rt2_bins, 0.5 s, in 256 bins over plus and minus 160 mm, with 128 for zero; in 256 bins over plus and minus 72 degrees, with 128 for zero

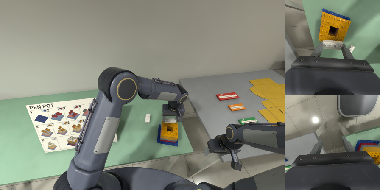R 278 -324 114, 0 0 -100, -5 100 0, 66. L 443 -115 128, 0 0 -100, -12 99 0, 62. Base. Camera 51 7 759, 67 7 -74, 10 -99 0

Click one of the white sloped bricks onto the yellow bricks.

0 128 128 128 128 128 128 101 122 108 120 128 128 111 133 128 128 128
